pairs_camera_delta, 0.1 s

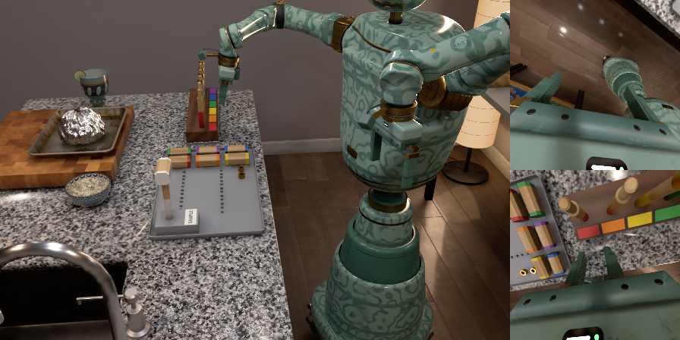R -111 -242 1742, -18 85 50, -7 -52 85, 32. L 285 -4 1088, 2 86 52, -34 -48 81, 110. Base. Camera 837, -2 -86 -52

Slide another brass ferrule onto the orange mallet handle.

R: position x=+14 y=+38 z=-33 rotation rx=-0.3 ry=+0.0 rz=-0.1 grip=+1 | L: position x=+0 y=+0 z=+0 rotation rx=+0.1 ry=+0.0 rz=+0.0 | base forward=+0 left=+0 turn_left=+0.0
